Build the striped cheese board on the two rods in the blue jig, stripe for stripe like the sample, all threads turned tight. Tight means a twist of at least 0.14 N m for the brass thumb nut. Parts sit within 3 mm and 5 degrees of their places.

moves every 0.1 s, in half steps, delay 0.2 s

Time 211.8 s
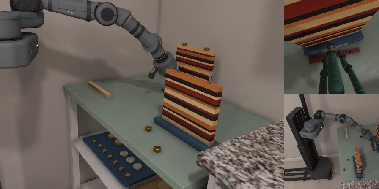C519 R555594560555576533578468446042e464509520

R509524505
R503522502
R500518500
R495510497
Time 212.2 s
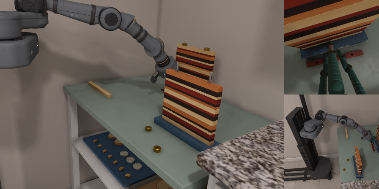C519 R557599561555577533578468446042e468513520

R490504494
R483504489
R478504486
R469504481495498509500
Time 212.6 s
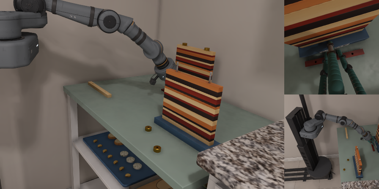C519 R556601560555576534578468446042e467516520

R463504477491500515500
R469504478489500517500
R476502485489500517500
R478502486489500517500
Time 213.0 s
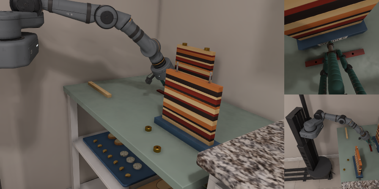C519 R549601556550581531580471448042e464512520

R480502487489500517500
R478502486489500517500e515482502
R478502486491500515500
R480502487491500515500
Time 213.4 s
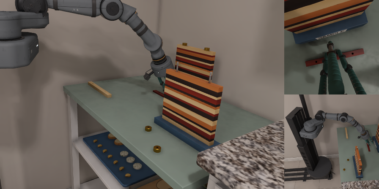C519 R545602553539589524583477450042e469503520

R480502487489500517500
R474504484487500520500
R469504481486500522500
R474502481488500519500
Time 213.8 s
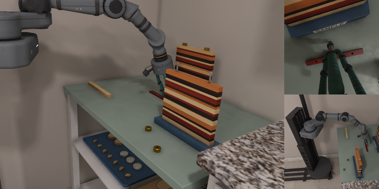C519 R540602550528595517586484451042e472502521

R482500487492500514500
R491486495495500509500
R494474499
R481470493495500509500
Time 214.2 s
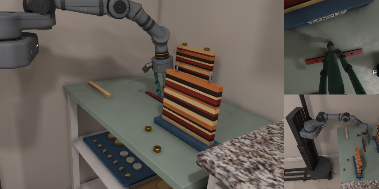C519 R535602547516598509587491452042e475502521

R465476485489500517500
R461486483488500519500
R464496482488500519500
R476498490493500512500
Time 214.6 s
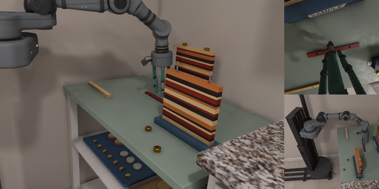C519 R530597545507600504588496453042e476497521

hold
hold
hold
hold
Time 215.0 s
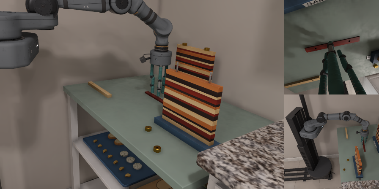C519 R525596543501600500588500453042e477497521

hold
R503512495502502501500
R505522491501504503500
R505526491
R502526497
R500522500
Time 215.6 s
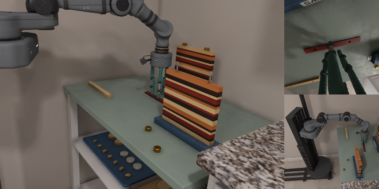C519 R526599542499600500587501451042e478500520

R500516500
R500508500
R500504500
hold
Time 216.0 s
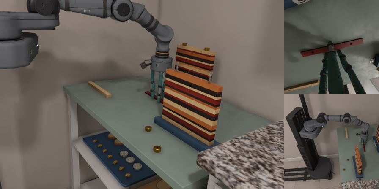C519 R526603542499600500587501451042e479504520

R500500500500500500482
hold
hold
hold
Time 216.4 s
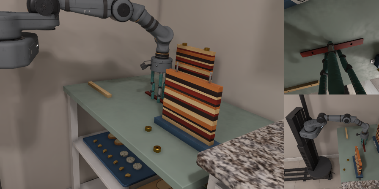C519 R526604542499600500587501451041e479504520

hold
hold
hold
hold
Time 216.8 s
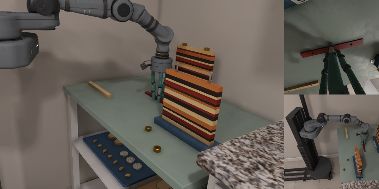C519 R526604542499600500587501451033e479504520

hold
hold
R500476500
R501448498499500497500
R504426486
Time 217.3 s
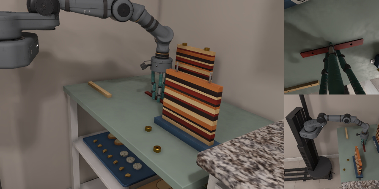C519 R526604542499600500587501451032e479504520

R507418466e494438482
R512420442
R515424427501498503500
R517426419
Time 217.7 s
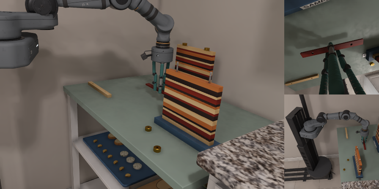C519 R527589538501600500587499451032e477491518

R518428417499498502500
R517428419
R517428419499498502500
R517428419499498502500
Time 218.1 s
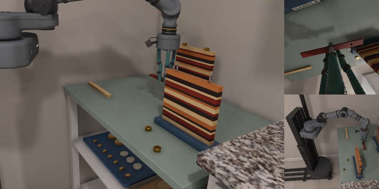C519 R531573521501600501588500452032e477478507

R517430419499498502500
R519428420499498502500
R519428420500498500500
R520432418500498500500
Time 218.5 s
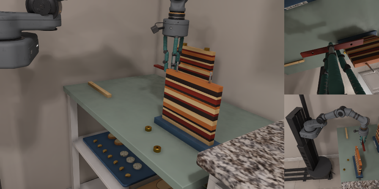C519 R535557503500600500589500454032e478469495

R519436416
R521444409499498502500
R522456403500496500500
R523470399
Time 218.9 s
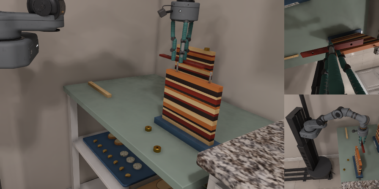C519 R539541485500600500589500455032e480464482

R521480400
R519490420
R513498445500498500500
R507500474
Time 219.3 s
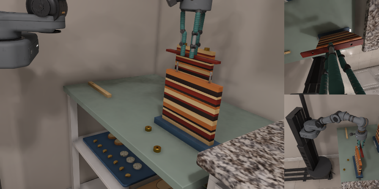C519 R544533463500600500590500457032e485466466

R501500494500500500500
R501500503
hold
hold
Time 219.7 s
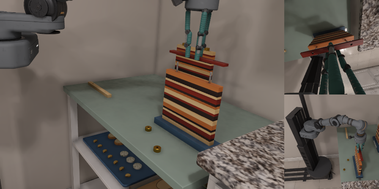C519 R545533456500600501591500458032e488470460

hold
hold
R494514494
R489526491499500502500e488490512
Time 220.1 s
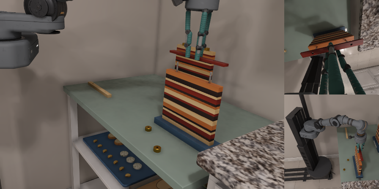C519 R546533456500600501591500458032e488470460

R491528495e493500512
R497526501
R500526500
R500526500
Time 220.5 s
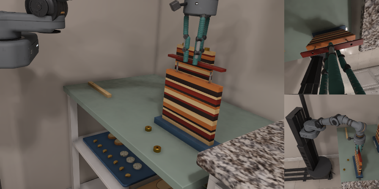C519 R544538455499600500591501457032e486469462

R500522500
R500518500
hold
R500502500
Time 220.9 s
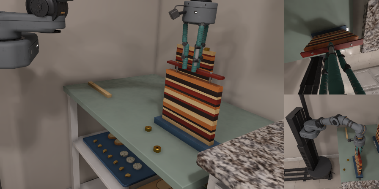C519 R544543455499600500591501458032e486470463

hold
hold
R500508500
R500516500
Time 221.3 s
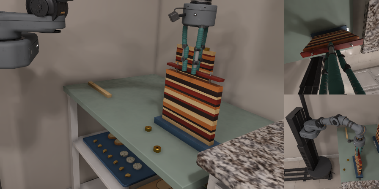C519 R544544454499600500590501457032e486471463

R500520500
R500516500
R500510500
hold
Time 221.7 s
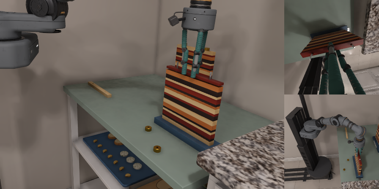C519 R544548455499600500590501457032e486471463

hold
R500500500500500500511
hold
hold
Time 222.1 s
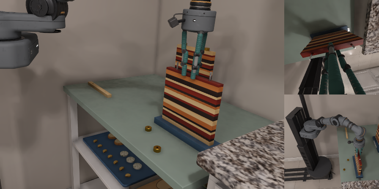C519 R544548455499600500590501457032e486472463

hold
hold
hold
R500476500
R497452505
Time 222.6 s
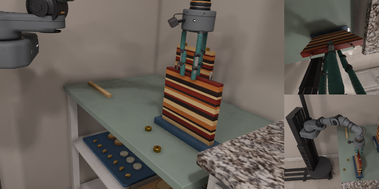C519 R544548455499600500590501457043e486472463

R477442526501500498500
R458446549
R440466571
R432490580
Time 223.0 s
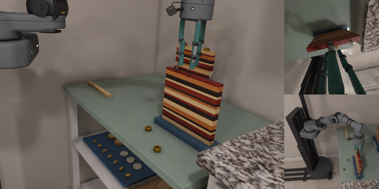C519 R541539458500600501590500457043e484466465

R431500582e435458571
R429500581
R428500582
R429502581
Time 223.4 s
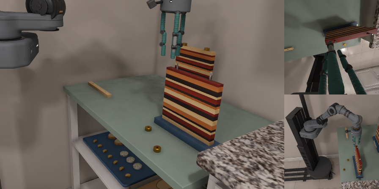C519 R526536475501600501590499457043e470454478

R432508580
R432514580
R432522580
R434530577
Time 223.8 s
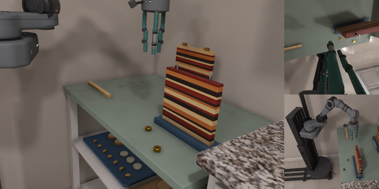C519 R511537493501600501590499457043e456447491

R435540575
R439546573
R440550571
R440554571e472514546
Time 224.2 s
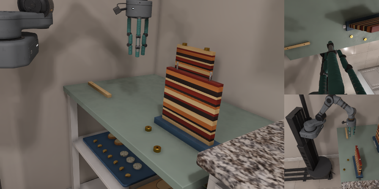C519 R496545511500600501590500457043e445444501

R440554571
R438554570
R441554569
R442554568
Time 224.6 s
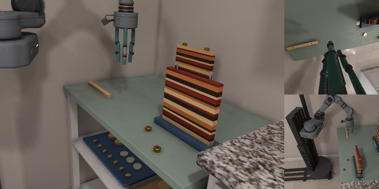C519 R483557526500600500590500457043e439447511

R441552569500500500500
R440552571
R440554571
R441554569
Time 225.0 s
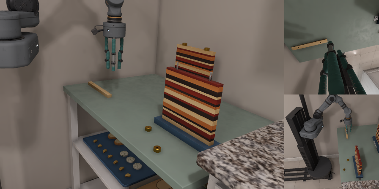C519 R470569542500600500590500457043e435451522

R443554570
R443554570
R444558564
R452562555e474550545
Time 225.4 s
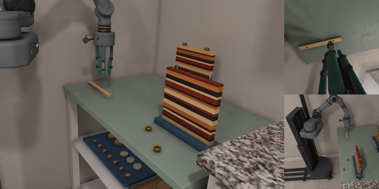C519 R456581557500600500590500457043e430459535

R472558534
R490546513
R499526502
hold
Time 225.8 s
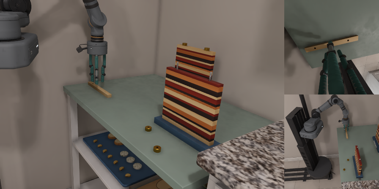C519 R448594567500600499590500457043e426469545

hold
hold
R504512498500502500500
R505524496
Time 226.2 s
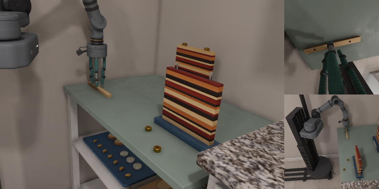C519 R447596567500600500590500457043e427472546

R504526498
R501522498
R498520499
R500516500
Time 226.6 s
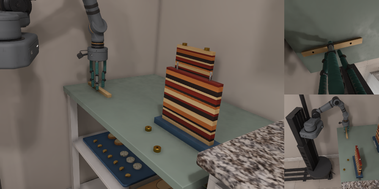C519 R448601567500600500590500456043e428475547

R500510500
hold
hold
R500498500500500500481
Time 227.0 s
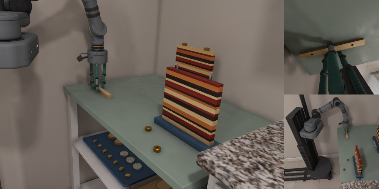C519 R448604567500600500590500456043e429478548

hold
hold
hold
hold
hold
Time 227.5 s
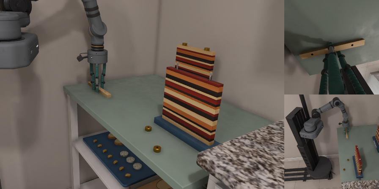C519 R448604567500600500590500456034e429478548

hold
hold
hold
hold
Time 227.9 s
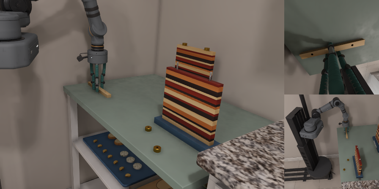C519 R448604567500600500590500456032e429478548

R500476500
R501450498
R510432487
R523424474498500499500
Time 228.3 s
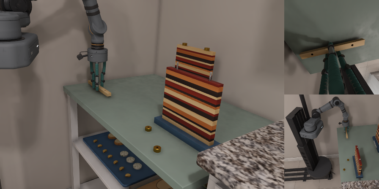C519 R448600567500600500590500456032e429476547

R539426456
R553434441
R559438435
R560438434
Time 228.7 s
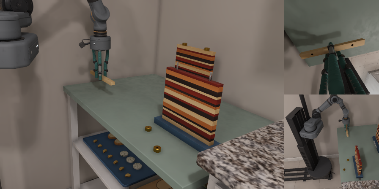C519 R454584559501600500590499456032e428463540

R557438434
R557438434
R557440434
R559440435500498500500
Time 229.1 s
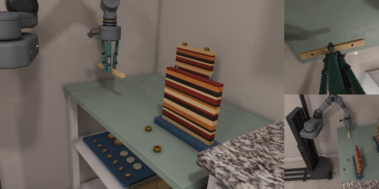C519 R467570545501600500590499456032e433453527

R557438434e511482455
R557438434
R556438436
R559440435
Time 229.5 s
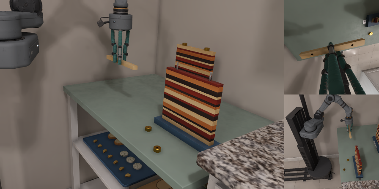C519 R480556530501600501590500457032e435447516

R560442434
R560444434
R562450430
R564458427
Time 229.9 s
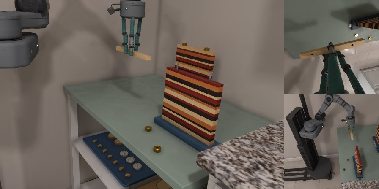C519 R493543515501600500590500457032e440444506

R568470424
R571478424500500500500
R570488421
R571496419
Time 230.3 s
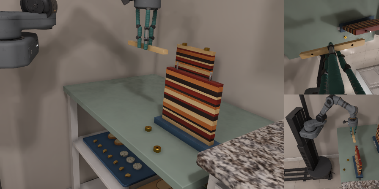C519 R507534499500600500590500457032e449444497

R571500419
R571500419
R571500419
R571500419
